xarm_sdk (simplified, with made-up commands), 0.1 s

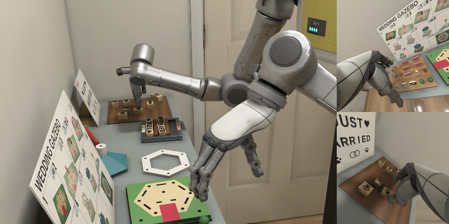R 432 -623 54, -1 0 -100, -17 -98 0, 17, tips 15 27 134, 17 74 136, 7 47 80, -11 43 71. L 552 200 218, 0 0 -100, -100 0 0, 104, tips 9 10 133, 25 -112 135, 6 -113 135, -11 -113 131. Base. Camera 866 688 596, -36 -84 -39, -91 41 -5
right.set_servo_cartesian([432.4, -623.4, 54.2, 179.8, 0.3, -10.0])
right.set_gripper_position(137)
right.move_thumb(14.7, 27.2, 134.5)
right.move_index(16.8, 73.8, 135.6)
right.move_middle(6.6, 46.5, 80.1)
right.move_ring(-10.7, 43.1, 71.4)
left.set_servo_cartesian([551.7, 199.7, 217.8, 179.9, 0.0, -90.0])
left.set_gripper_position(850)
left.move_thumb(8.8, 9.9, 133.1)
left.move_index(24.9, -112.4, 134.9)
left.move_middle(6.5, -112.6, 135.3)
left.move_ring(-11.3, -113.2, 131.3)
base.move(0.0, 0.0, 0.0)

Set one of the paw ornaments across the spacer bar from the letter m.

right.set_servo_cartesian([432.3, -623.3, 52.1, 179.8, 0.2, -10.0])
right.move_thumb(14.3, 27.1, 134.4)
right.move_index(16.6, 74.2, 135.6)
right.move_middle(6.3, 47.3, 79.5)
right.move_ring(-10.6, 43.2, 70.7)
left.set_servo_cartesian([551.8, 199.5, 217.8, 179.9, 0.0, -90.0])
